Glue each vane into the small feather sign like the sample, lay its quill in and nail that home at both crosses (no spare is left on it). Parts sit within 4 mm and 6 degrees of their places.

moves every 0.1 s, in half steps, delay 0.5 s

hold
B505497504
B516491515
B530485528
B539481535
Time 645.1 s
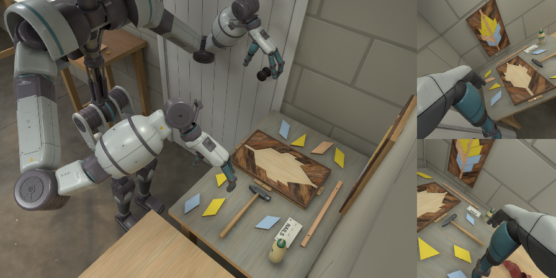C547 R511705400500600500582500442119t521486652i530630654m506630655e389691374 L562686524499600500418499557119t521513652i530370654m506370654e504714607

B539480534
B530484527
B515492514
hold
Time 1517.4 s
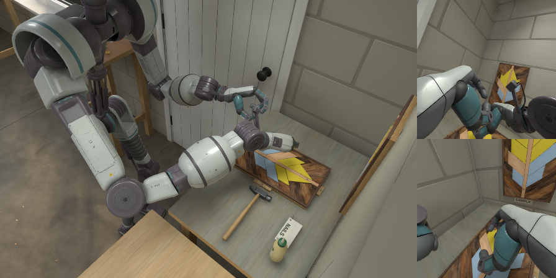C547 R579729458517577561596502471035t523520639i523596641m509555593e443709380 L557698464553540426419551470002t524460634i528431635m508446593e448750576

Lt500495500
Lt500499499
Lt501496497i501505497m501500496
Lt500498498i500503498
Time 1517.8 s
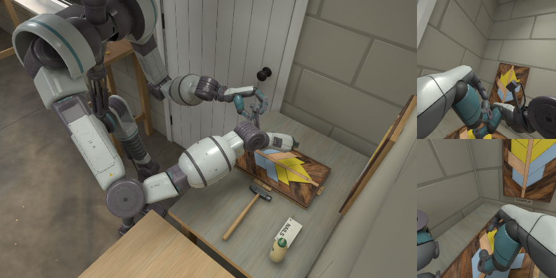C547 R579729458517577561596502471035t523520639i523596641m509555593e443709380 L557698464553540426419551470000t524454634i528434636m508446593e448750576

Li500502499m500500496
Lm500500496
hold
Lm500500497
Lm500500499
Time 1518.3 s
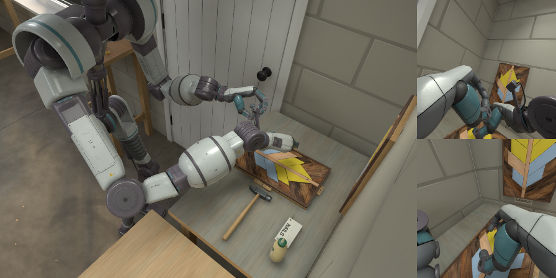C547 R579729458517577561596502471035t523520639i523596641m509555593e443709380 L557698464553540426419551470000t524451633i528435635m509446591e448750576

Lt500499499
hold
hold
hold
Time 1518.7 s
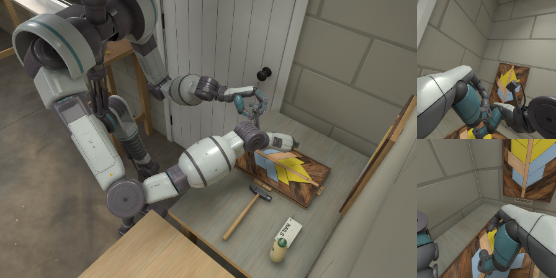C547 R579729458517577561596502471035t523520639i523596641m509555593e443709380 L557698464553540426419551470000t524452633i528435635m509445586e448750576

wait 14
Rt501504494i501497494 L497516524497502505500i500500499
Rt501507494i502493494 L494534550495502512500t500502500i499496500m500500503
Rt501510495i502491496 L493548573492502515500t500505500i499492500m500502505
Rt500510498i501490499 L492552586491502517500t500506501i499492501m500501505e456474590
Ri501490500 L491558588491502519500m500500503e455466601
R500500500498500501500i501490500 L493560588491502519500m500499502e454462597
R495502506493498506500t501504500i501495500 L493560588493502519500i500499500m500499502e452456591
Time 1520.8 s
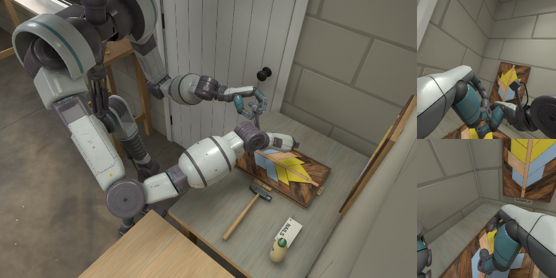C547 R579730458517577561596502471029t524524635i524592636m509555593e443709380 L556702469551541425417547470000t524452633i528434635m509446586e445749581

R488506516488496514500t501507500i501495500 L491560588493502519500e455452588
R483506526481494520500t500503501i500499500 L491556588491502517500e459446585
R474516533474494524500t500498499i500496499m500500499 L493562588491502519500e461442585
R475510535471498523500t500497500i500499500m500500501 L493558588491502519500e467438579
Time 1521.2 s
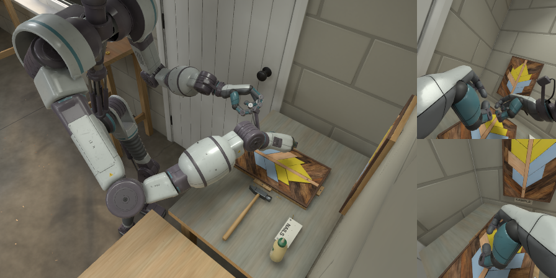C547 R579729458517578561596502471013t524534633i526579636m509555593e444709380 L553714487544542421411533468001t524458634i527426636m509446591e435743601

R475512535468502520500t500502500m500500501 L493560588491502519500e471434578
R474520533465504517500 L490564586491502519500e476432574
R474516533464504513500t500505500 L493554581492502517500e483432570
R474520531464506511500t500501499i500498499m500500499 L493546567494500514500e492444550
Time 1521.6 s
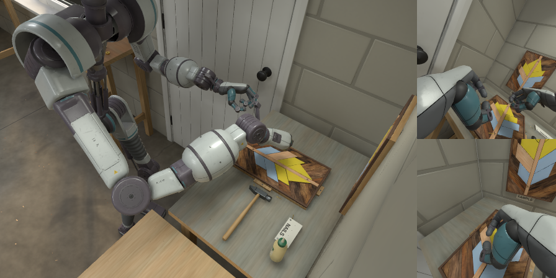C547 R575732463504586551596511473007t524538633i526575635m509555593e450705381 L551727506537542417407518468002t524458634i527426636m509446593e425731620

R476522530464508506500t500502498i500496498m500500496 L496532549495500510500e496458537
R476520530463510501500t500502500i500501500m500500499 L497516526e501478516
R476526530462510499500t500502500i500499500 L500506508501500502500e501494504
R478522530463510494500t500501501i500502501m500500502
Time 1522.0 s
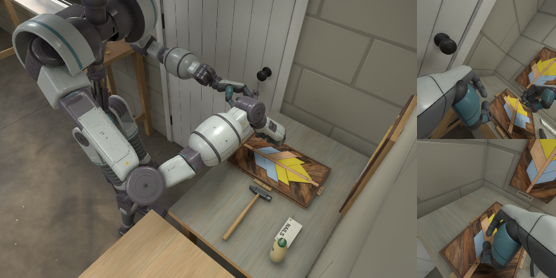C547 R569735469494596529593515468005t524539633i527575635m509555593e460700387 L548739524530541414405503469002t524458634i527426636m509446593e420717636

R477526528465510494500
R478526525469508493500
R483524522474506491500
R489530514484504494500e511504524
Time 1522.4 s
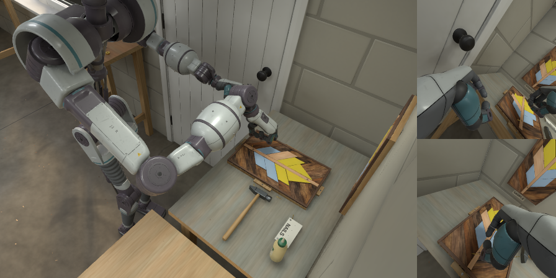C547 R563740474494600503590506458002t524542633i527573635m509554592e468698395 L548743531528540412405498469002t524458634i527426636m509446593e419711641

R495538506e502508512
R498538501e495512506 L499500498
R498536501e493514504
R500520500
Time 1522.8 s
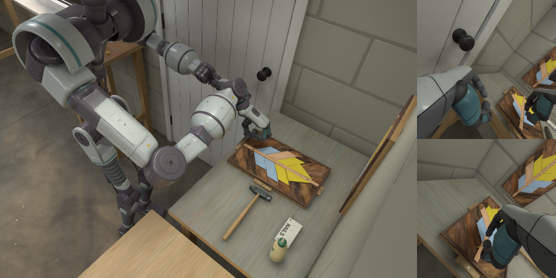C547 R559745478500598481588491452002t524542633i527574635m509555593e473699404 L548743531528540413405498469002t524458634i527426636m509446593e419711641

R500506500
R500500500
hold
hold
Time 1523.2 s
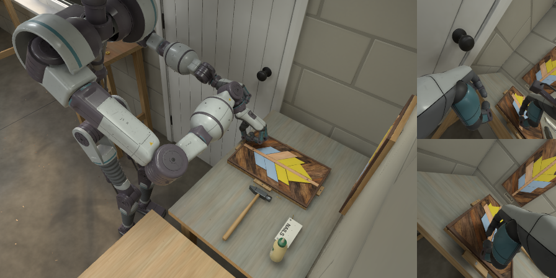C547 R558753479501598478587489452002t524542633i527574635m509555593e472701406 L548743531528540413405498469002t524458634i527426636m509446593e419711641

R503504497
R507508494
R505508494
R502506499
hold
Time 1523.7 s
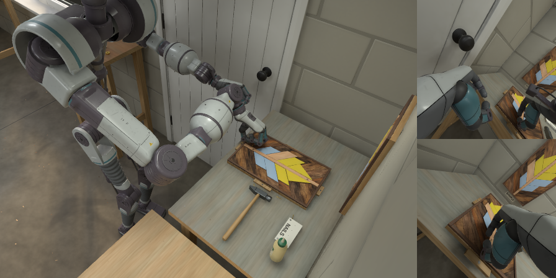C547 R558754479501598479587489452002t524542633i527574635m509555593e472702406 L548743531528540413405498469002t524458634i527426636m509446593e419711641

hold
hold
R496500501
R492500502
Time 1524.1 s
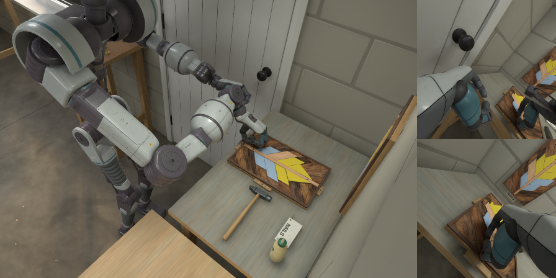C547 R559755478501598479587489452002t524542633i527574635m509555593e472702406 L548743531528540413405498469002t524458634i527426636m509446593e419711641

R492502502
R495502504
hold
hold
hold
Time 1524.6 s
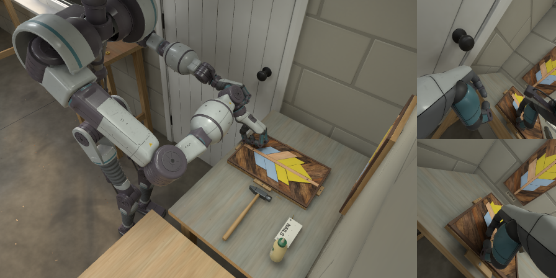C547 R559756478501598479587489452002t524542633i527574635m509555593e471702406 L548743531528540413405498469002t524458634i527426636m509446593e419711641

R503502497
R507504496
hold
R502504499
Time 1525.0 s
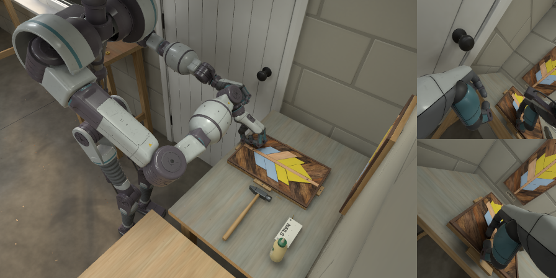C547 R558756479501598479587489452002t524542633i527574635m509555593e471703406 L548743531528540413405498469002t524458634i527426636m509446593e419711641

R502506499
R500506500
R500506500
hold
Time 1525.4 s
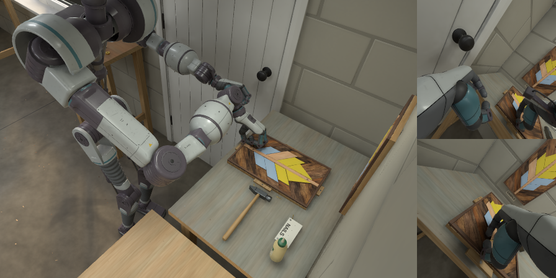C547 R559757478501598479587489452002t524542633i527574635m509555593e471703406 L548743531528540413405498469002t524458634i527426636m509446593e419711641

hold
hold
Rt500499501i499500500
hold
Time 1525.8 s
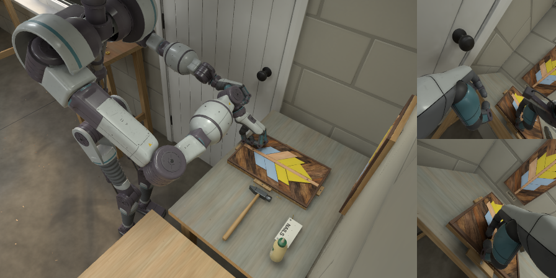C547 R559757478501598479587489452001t524543632i527574635m509555593e471703406 L547743531528540413405498469002t524458634i527426636m509446593e419711641

hold
R500502500t501499502
R502498499t501498502
R509498495
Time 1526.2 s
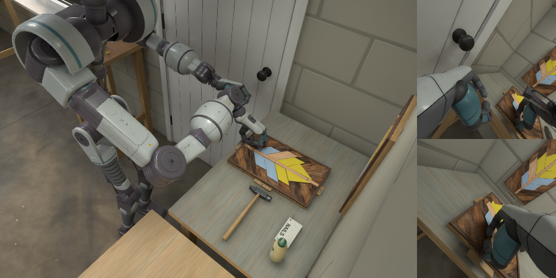C547 R559757478501598479587489452001t524543632i527574635m509555593e471703406 L547743531528540413405498469002t524458634i527426636m509446593e419711641

R516500491
R513502494
R505504496
R500506500
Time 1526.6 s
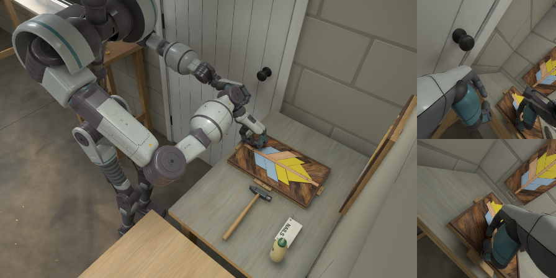C547 R559757478501598479587489452001t524542633i527574635m509555593e471703406 L547743531528540413405498469002t524458634i527426636m509446593e419711641

R500508500
Rt500501500
hold
R499506498
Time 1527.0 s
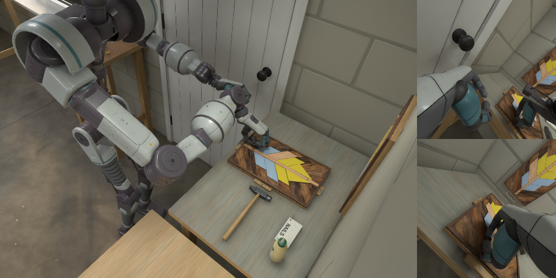C547 R561756477501598479587489452003t524541634i527574635m509555593e472702406 L548743531528540413405498469002t524458634i527426636m509446593e419711641

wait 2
R499502498t501500501
R499500498e503494497
R498500499
R494500500
R494502500
R498504499t500499500
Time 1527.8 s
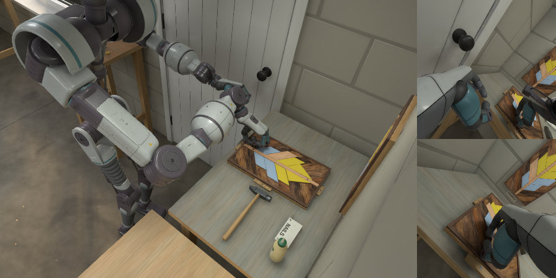C547 R561757478501598479587489452002t524542633i527574635m509555593e472703406 L547743531528540413405498469002t524458634i527426636m509446593e419711641

R500506500
R500506500
R500506500
Rt500498501
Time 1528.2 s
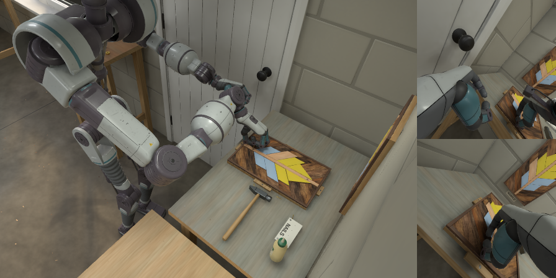C547 R560756477501598479587489452001t525543634i527574635m509555593e472702406 L548743531528540413405498469002t524458634i527426636m509446593e419711641

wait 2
R500502500
R500498500
R502498499t500497501
R502500501
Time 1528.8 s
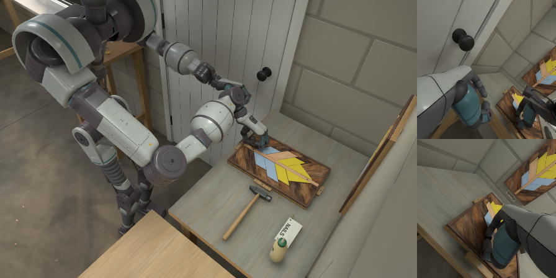C547 R560757477501598479587489452001t524543633i527574635m509555593e472702406 L547743531528540413405498469002t524458634i527426636m509446593e419711641

R502504501t500499500
R500506500t500501500
R500506500
R500506500t500501501
hold
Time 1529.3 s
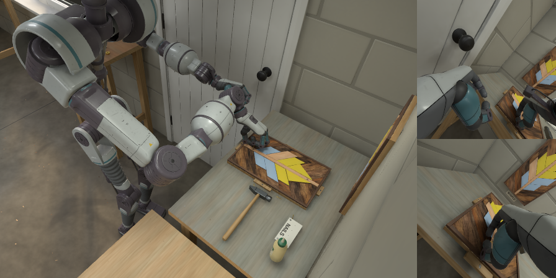C547 R561756477501598479587489452003t524541633i527574635m509555593e472702406 L548743531528540413405498469002t524458634i527426636m509446593e419711641

hold
Rt500503500i500497500
Rt501504500i501495500
Rt501504500
Rt501503500i501495500
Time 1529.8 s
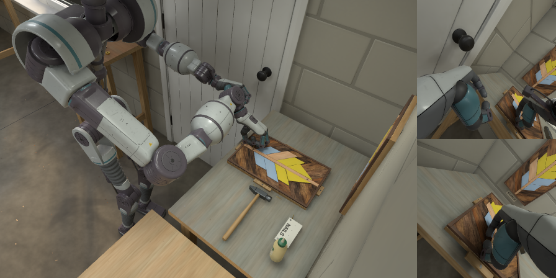C547 R561757478501598479587489452002t523542633i527574635m509555593e472702406 L547743531528540413405498469002t524458634i527426636m509446593e419711641

Rt500503500i500496500
Rt500503500i500496500
Rt500503501
Rt500504500i500498501
Rt500499500i500500501
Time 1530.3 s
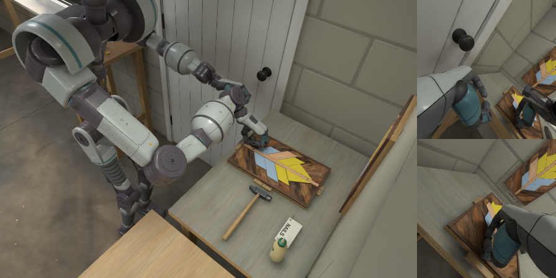C547 R561757478501598479587489452000t524546633i528569635m509555593e472702406 L548743531528540413405498469002t524458634i527426636m509446593e419711641

Rt501502498i501497499m500500498
Rt501503498m500499496
Ri500497499
Rm500500496
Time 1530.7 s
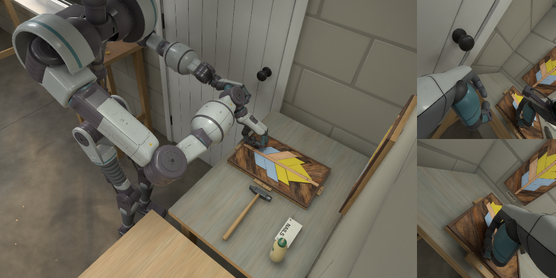C547 R561757478501598479587489452000t524549633i528566635m509555593e472702406 L548743531528540413405498469002t524458634i527426636m509446593e419711641

Rm500500496
Rm500500496
Rm500500496
Rm500500496
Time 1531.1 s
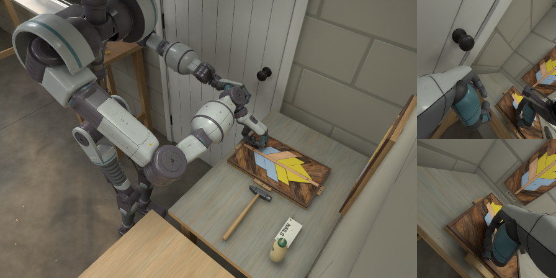C547 R561757478501598479587489452000t524549632i528565634m509554589e472702406 L548743531528540413405498469002t524458634i527426636m509446593e419711641

hold
Rm500501498
hold
hold
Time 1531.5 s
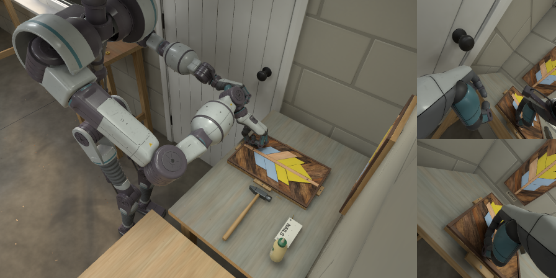C547 R561757478501598479587489452000t524549632i528565634m509554584e472702406 L548743531528540413405498469002t524458634i527426636m509446593e419711641

R500502500
hold
hold
R498500501
hold
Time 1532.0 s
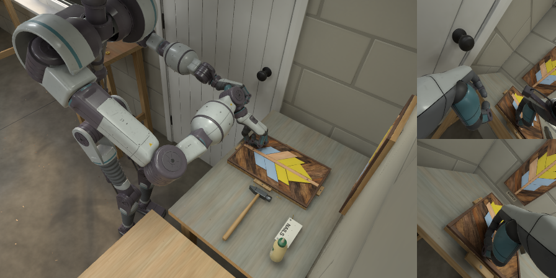C547 R561757478501598479587489452000t524549632i528565634m509555581e472702406 L548743531528540413405498469002t524458634i527426636m509446593e419711641

R499500498
hold
R500498500
hold
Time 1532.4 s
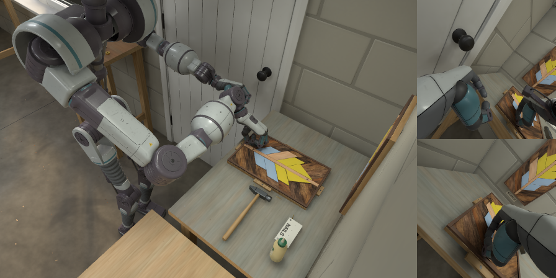C547 R561757478501598479587489452000t524549633i528565634m509555581e472702406 L548743531528540413405498469002t524458634i527426636m509446593e419711641

hold
R500498500
hold
R500496500
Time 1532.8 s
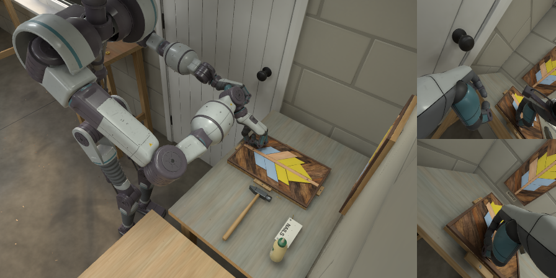C547 R561757477501598479587489452000t524549633i528565634m509555581e472702406 L548743531528540413405498469002t524458634i527426636m509446593e419711641

R500496500
R500492500
R500492500
R500490500
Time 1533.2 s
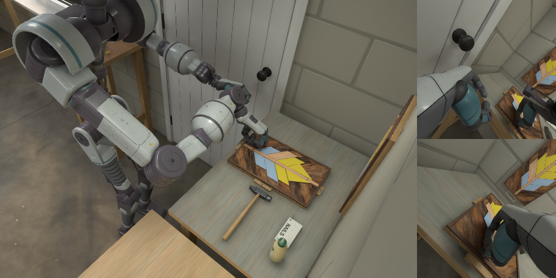C547 R561756478501598479587489452000t524549633i528565634m509555581e472702406 L548743531528540413405498469002t524458634i527426636m509446593e419711641

R500490500
R500492500
R500496500
hold
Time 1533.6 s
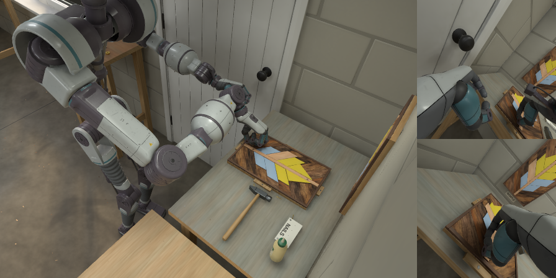C547 R561754478501598479587489452000t524549633i528565635m509555581e472702406 L548743531528540413405498469002t524458634i527426636m509446593e419711641

hold
hold
R494496487e498492486
R490492472
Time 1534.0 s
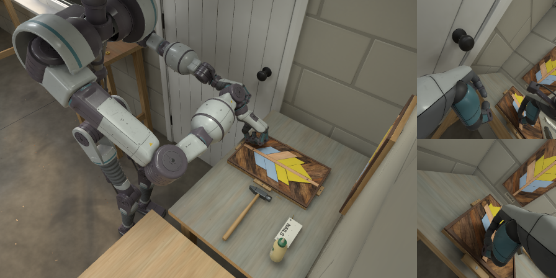C547 R561753477501598479587489452000t524549633i528565635m509555581e472701406 L548743531528540413405498469002t524458634i527426636m509446593e419711641

R487490464
R485494465
R492496479
R498498492
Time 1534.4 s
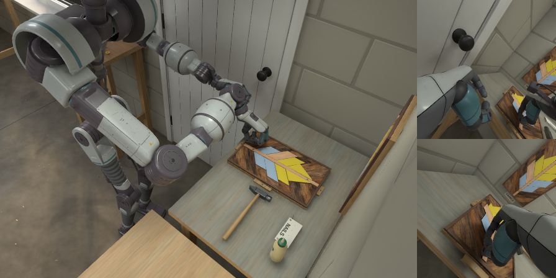C547 R560753477501598479587489452000t524549633i528565635m509555581e472701404 L548743531528540413405498469002t524458634i527426636m509446593e419711641

hold
hold
R504496499504494507500
R506490498510488514500
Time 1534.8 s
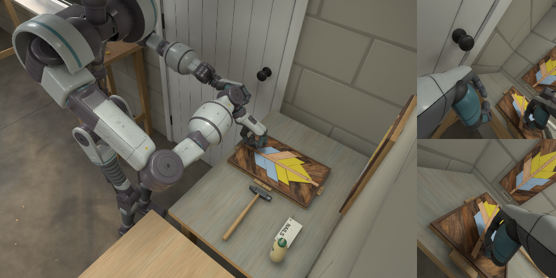C547 R558751470501598479587489452000t524549633i528565635m509555581e469700398 L547743531528540413405498469002t524458634i527426636m509446593e419711641

R508486498516484518500
R508488498519482522500e500480479
R510484497521482523500
R510482497523482522500
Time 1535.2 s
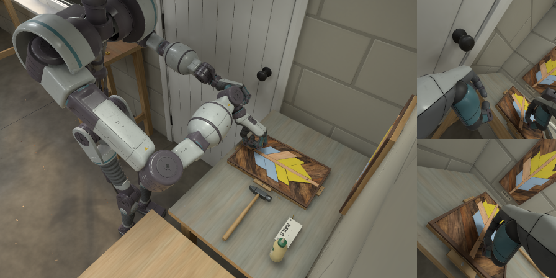C547 R558751470499598480588491453000t524549633i528565635m509555581e469700398 L548743531528540413405498469002t524458634i527426636m509446593e419711641

R508482500525480520500
R510484499528482517500
R510484497530484516500
R509486495531484514500
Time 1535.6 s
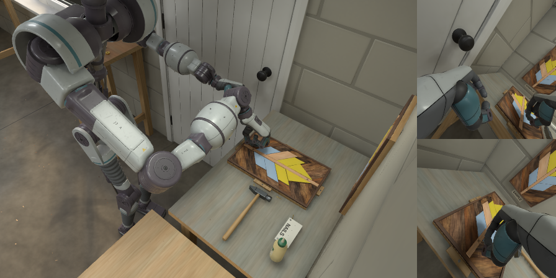C547 R559748470486599491593510465000t524549633i528565635m509555581e469696394 L548743531528540413405498469002t524458634i527426636m509446593e419711641

R509486495533486511500
R510490497533488511500
R508492498534488509500
R508492498537490506500
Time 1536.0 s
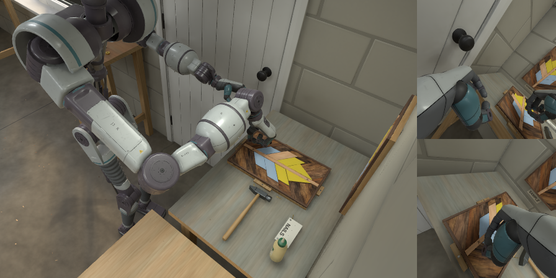C547 R560744471472596507594528482000t524549633i528565635m509555581e468695391 L548743531528540413405498469002t524458634i527426636m509446593e419711641

R507494496537494504500e476520490
R507494496536496502500
R505496496537498499500
R506498498539500497500 L501500496
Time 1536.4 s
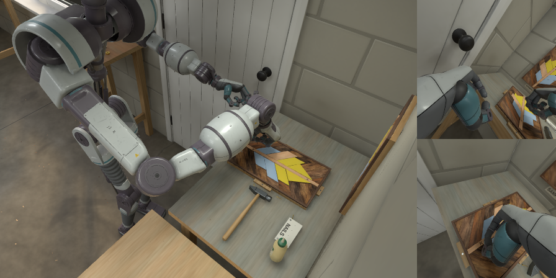C547 R562741471463589525592539500000t524549633i528565635m509555581e465697390 L548743531528540413405498469002t524458634i527426636m509446593e419711641

R506502498536502494500 L505502475
R505504496536506494500 L510502451502500501500
R505504496536508494500 L516502426504500501500
R503506497535510492500 L517502411504500499500
